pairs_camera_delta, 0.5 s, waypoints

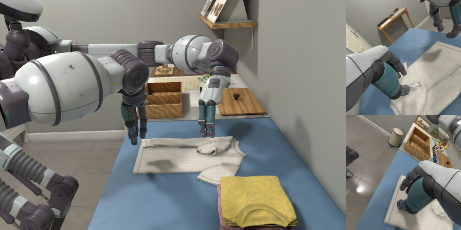R -115 64 894, 3 95 31, 10 -31 95, 29, tips 21 33 153, 30 82 155, 6 82 155. L 114 44 918, 1 96 29, 30 -28 91, 30, tips 21 -33 153, 30 -83 155, 6 -84 154. Base. Camera 479, -5 -93 -37

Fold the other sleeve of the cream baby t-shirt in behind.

R: position x=+24 y=+24 z=-92 rotation rx=+1.4 ry=+6.9 rz=+2.7 grip=+1 thumb thumb_x=+0 thumb_y=+0 thumb_z=+1 index index_x=+0 index_y=+0 index_z=+0 middle middle_x=+0 middle_y=+0 middle_z=+0 | L: position x=-28 y=-9 z=+9 rotation rx=+1.7 ry=-5.4 rz=-2.7 grip=+1 thumb thumb_x=+0 thumb_y=+1 thumb_z=+0 index index_x=+0 index_y=+0 index_z=+0 middle middle_x=+0 middle_y=+0 middle_z=+0 | base forward=+0 left=+0 turn_left=+0.0
